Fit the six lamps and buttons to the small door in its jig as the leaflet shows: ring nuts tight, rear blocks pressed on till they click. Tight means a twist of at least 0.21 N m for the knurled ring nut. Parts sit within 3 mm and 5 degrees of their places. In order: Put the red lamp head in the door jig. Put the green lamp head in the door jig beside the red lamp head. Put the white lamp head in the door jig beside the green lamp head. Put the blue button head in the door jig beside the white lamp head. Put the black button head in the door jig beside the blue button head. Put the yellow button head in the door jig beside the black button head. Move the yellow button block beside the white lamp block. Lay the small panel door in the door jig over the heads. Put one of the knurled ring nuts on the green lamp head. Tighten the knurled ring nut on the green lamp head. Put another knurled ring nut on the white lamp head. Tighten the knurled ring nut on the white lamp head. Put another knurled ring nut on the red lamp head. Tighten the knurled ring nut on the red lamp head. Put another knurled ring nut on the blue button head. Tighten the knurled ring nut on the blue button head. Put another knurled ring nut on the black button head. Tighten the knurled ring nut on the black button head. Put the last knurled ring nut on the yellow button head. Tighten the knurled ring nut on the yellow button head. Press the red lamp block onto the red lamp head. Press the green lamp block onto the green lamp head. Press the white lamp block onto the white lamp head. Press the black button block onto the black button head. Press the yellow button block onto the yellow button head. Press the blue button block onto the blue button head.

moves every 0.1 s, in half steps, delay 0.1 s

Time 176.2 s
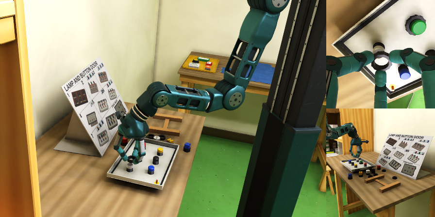C525 R486653480500600500598500517026t500480652i520511651m482511652e565600508

R490504499i491493496
R491508498i491493496
R496514499500498500500i491493496
R500516500i491493496
R500516500i491493496
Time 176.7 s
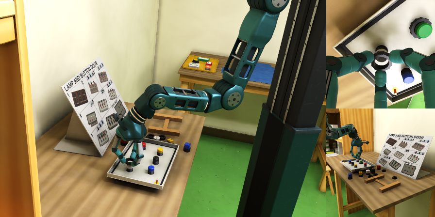C525 R485656479500600500598500518026t500480652i520511652m482511652e564600507

R500518500i491493496
R500518500i491493496
R500518500i491493496m509494496
R500516500i491493496m509494496
R500512500i491493496m509494496
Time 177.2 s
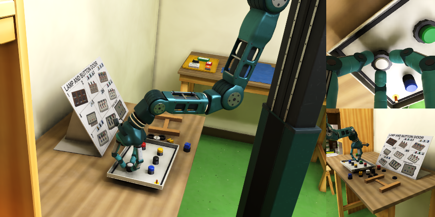C525 R485661479500600500598500518026t500480652i520511652m482511652e564600507

R500508500i491493495m509494495
R500506500i491493495m509494495
Ri491493495m509494495
Ri491493496m509494496
Ri491493496m509494496
R500500500500508500500i491493496m509494496
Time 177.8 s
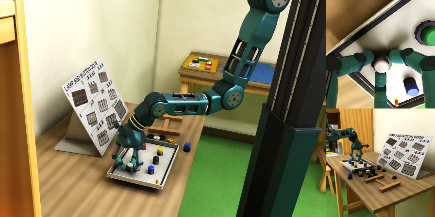C525 R485662479500600500598500518026t500480652i520511651m482511652e564600507

R500500500500540500500i491493496m509494496
R500500500501574499500i491493496m509494496
R501500501501596499500i491493496m509494496
R501502501500608500500i491493496m509494496
R501502501500612500500i492493496m509493496
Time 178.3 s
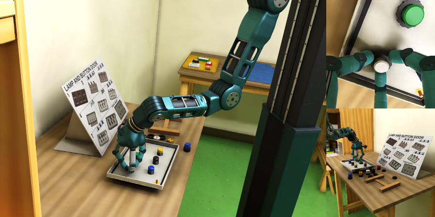C525 R485662479500600500592500461026t500480652i519511651m481511652e561599504

R501500501500614500500i492493496m509493496
R500500500500614500500i492493496m510493496
R500502500501612499500i492493496m510493495
R500500500500612497500i492493496m509493495
R501500501499614499500i492493496m509493496
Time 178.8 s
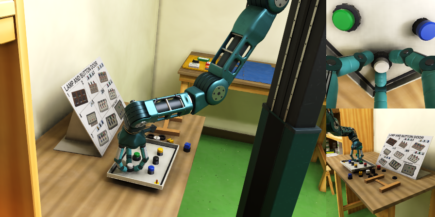C525 R485662480499600500511500401026t500480652i519511652m482511652e546591494

R501502501500614500500i492493496m509493496
R500500500500614497500i492493496m509493496
R501500499499612499500i491493496m509493495
R501500499500612500500i492493496m510493495
R500500500499612499500i492493496m510493495
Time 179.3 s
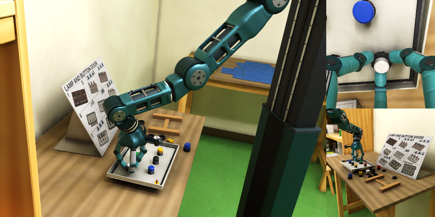C525 R486662480499600500418499443026t500480652i519511652m481511652e529579492

R500500500499614499500i492493496m510493495
R501500499499614499500i492493496m509493495
R501502499500612500500i491493496m509493495
R499502499499612501500i491493496m510493495
R499500499499612501500i491493496m510493496
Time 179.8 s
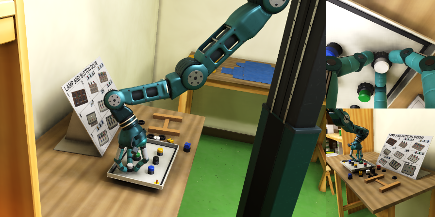C525 R486662479500600501410499544026t500480652i519511652m481511652e529582501

R499500499499612501500i491493496m509493496
R499502499499614501500i491493495m510493495
R499502499499614501500i491493496m510492495
R499502501499614501500i492493496m510492495
R499502501499612501500i492493496m510492495
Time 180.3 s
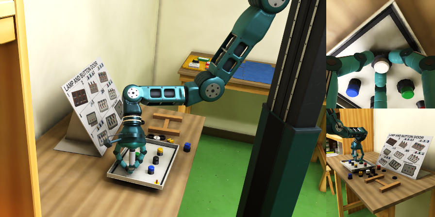C525 R486662479500600501496499600026t500480652i519511652m481511652e547594508

R500502500500612500500i492493496m510492495
R499502501500608500500i491493496m510492495
R499502501501600501500i491493496m510492495
R500500500500582503500i491493496m510492495
R500500500500548503500i492494496m510492495
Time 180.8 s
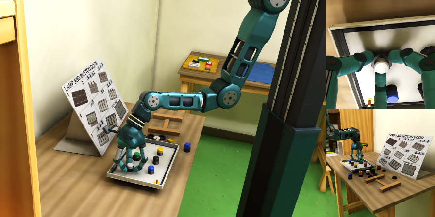C525 R485662479500600500581500559026t500480652i519511652m481511652e561600509

Ri491493495m510492495
Ri491493495m510492495
Ri491493495m510492495
Ri491494496m510492495
Rt500506498i492494497m509493496
Rt500503499i496497498m504497498
R501502501t500499500i500500499m499500500
Ri501500500
R501502501500496500500t500498500i501501500m499501500
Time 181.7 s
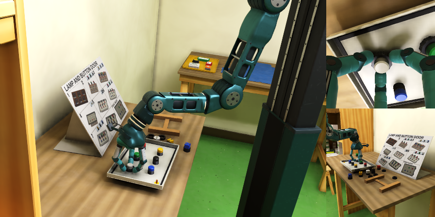C525 R485662479499600500588501547028t500479652i520512651m480511652e563600509

R501500501501470499500t500498500i502501500m498501500
R501500501501434499500t500497500i503501500m498501500
R500500500499408499500i501501500m498501500
R499500501499396499500
R496500502500390500500
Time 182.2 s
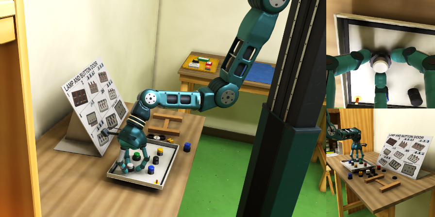C525 R486663479500600500552499585034t500475652i523513652m478513652e560599509

R497500500500386500500t500499500m499501500
R499498499499386499500
R497498500499386499500t500498500i501500501
R499500501500386500500
R500500500500386500500
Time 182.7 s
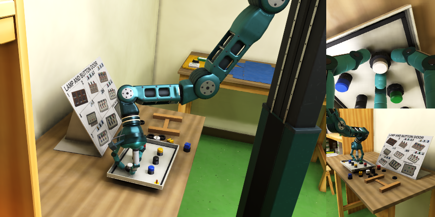C525 R485663480499600500450500587036t500474652i523513652m477513652e542592508

R500500500501386499500
R499498499501386499500
R499498499503388500500
R500498500503386500500
R501500499503386500500
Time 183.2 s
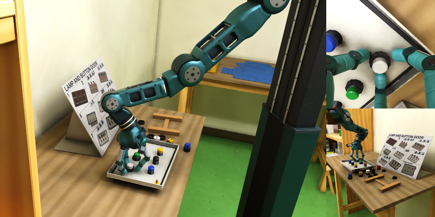C525 R485663479499600500400499498037t500473652i523513653m477513652e526579498

R501500499500386500500
R500500500500386500500
R500500500501386501500
R501500499501386501500
R501500499501386501500
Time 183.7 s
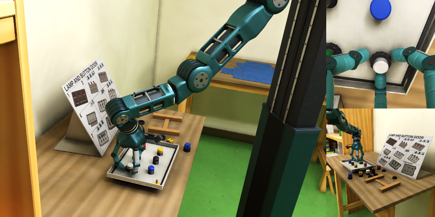C525 R485663479501600499454500411037t500473652i523513653m477513652e531580491

R500500500500386503500
R500502500500386503500
R501502501500384503500
R500500500500386503500
R500500500499388501500
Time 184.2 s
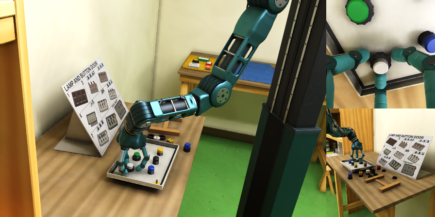C525 R485663479501600500556500417037t500473652i523513653m477513652e550594496

R500502500499388501500
R500502500499390501500
R500500500499396501500
R500500500496406502500
R499500499497440503500
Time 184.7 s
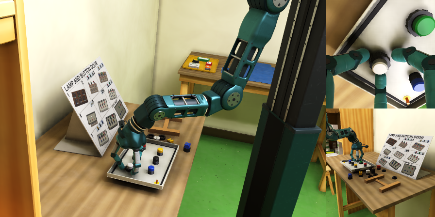C525 R486663480501600501600499504037t500473652i523513653m477513652e562600506

hold
hold
hold
Rt500504500i496497500m504498500
hold
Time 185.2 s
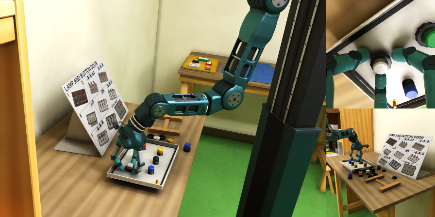C525 R485663479499600500598500521037t500473652i523513653m477513652e564600507

Rt500504500i495497500m504498500
R500500500499502499500t500504500i495497500m504498500
Rt500504501i499500500m500500501
R501500499500508500500t500502499i496497498m504498498
R501502499500540500500t500506497i489494495m511494495
